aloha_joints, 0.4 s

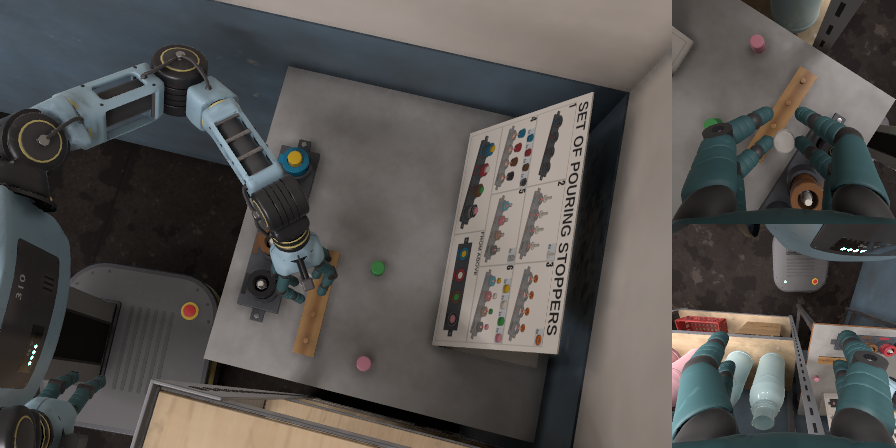R joints 106 42 -54 132 -46 113 -167, 234 -134 347, 0 0 -100, 0 100 0, 112, tips 19 -66 131, 19 66 131, -19 66 131, -19 -66 131. L joints 44 48 -44 112 -109 82 -104, 486 141 103, 21 -38 -90, -88 -47 -1, 21, tips 19 19 131, 19 -19 131, -19 -19 132, -19 20 131. Torso joints 686. Base. Camera 573 -37 1295, -5 24 -97, 99 16 -1
[0.769, 0.838, -0.776, 1.954, -1.906, 1.430, -1.807, 0.19, 0.019, 0.019, 0.131, 0.019, -0.019, 0.131, -0.019, -0.019, 0.132, -0.019, 0.020, 0.131, 1.858, 0.741, -0.943, 2.310, -0.805, 1.971, -2.908, 1.00, 0.019, -0.066, 0.131, 0.019, 0.066, 0.131, -0.019, 0.066, 0.131, -0.019, -0.066, 0.131, 0.686, 0.000, 0.000, 0.000]

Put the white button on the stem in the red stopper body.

[0.539, 1.294, -0.563, 2.107, -1.599, 1.283, -2.005, 0.19, 0.019, 0.019, 0.131, 0.019, -0.019, 0.131, -0.019, -0.016, 0.132, -0.019, 0.017, 0.131, 1.859, 0.740, -0.943, 2.308, -0.805, 1.973, -2.908, 1.00, 0.019, -0.066, 0.131, 0.019, 0.066, 0.131, -0.019, 0.066, 0.131, -0.019, -0.066, 0.131, 0.685, 0.000, 0.000, 0.000]
